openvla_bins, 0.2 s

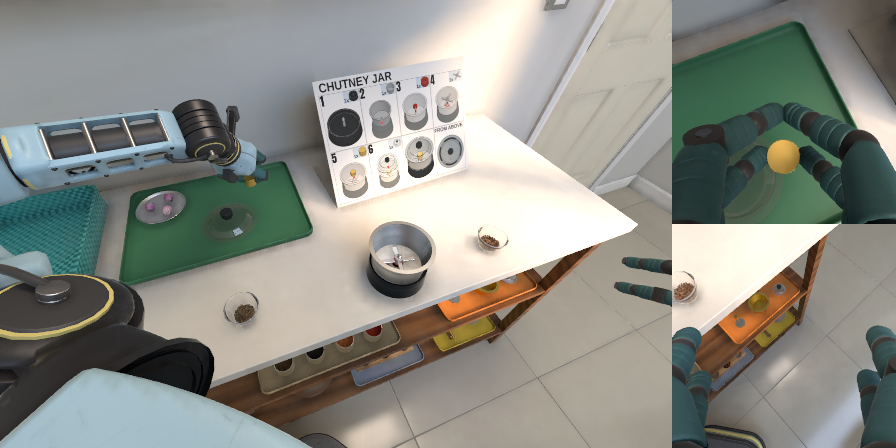R 473 91 396, 25 7 97, 92 29 -26, 112, tips 19 -66 131, 19 66 131, -19 66 131, -19 -66 131. L -192 -119 659, 3 9 100, 100 4 -4, 0, tips 19 6 131, 19 -7 131, -19 -19 131, -19 18 131. Base. Head 32 48. Camera 546, 0 -67 -74

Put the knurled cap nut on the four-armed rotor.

128 128 128 128 128 128 255 128 128 128 128 128 128 128 128 128 128 128 128 166 142 111 127 140 141 0 128 128 128 128 128 128 128 128 128 128 128 128 128 128 128 128 128
